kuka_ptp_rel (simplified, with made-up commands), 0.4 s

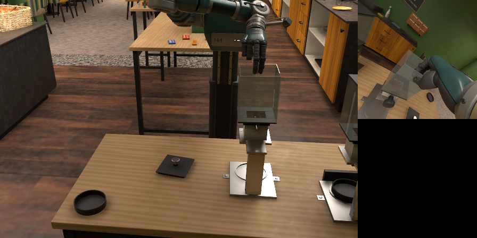R joints 109 4 -97 120 49 -102 113, 459 137 378, 40 -1 -91, 91 1 40, 0, tips 15 42 123, 24 53 125, 6 54 126, -10 43 56, -22 41 51. Torso joints 757. Base. Camera 1563 112 749, -88 -18 -45, -19 98 -2

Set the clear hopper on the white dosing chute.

PTP_REL {A1 -0.42, A2 -0.07, A3 -0.44, A4 -0.09, A5 -0.51, A6 0.15, A7 0.18}
SET_middle({middle_x -0.1, middle_y -0.6, middle_z -1.1})
